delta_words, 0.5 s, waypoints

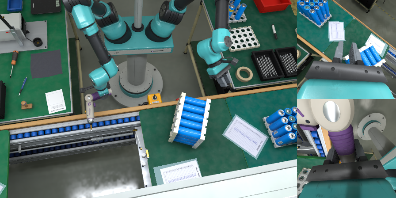R -176 1320 629, 1 100 0, -45 0 89, 41. L 438 1041 575, 54 55 -63, -75 -1 -66, 20. Camera 2257, 6 91 42, 100 -7 0

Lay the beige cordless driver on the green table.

R left 185 up 1 away 71 cw 23 tipleft 1 close 10 L right 0
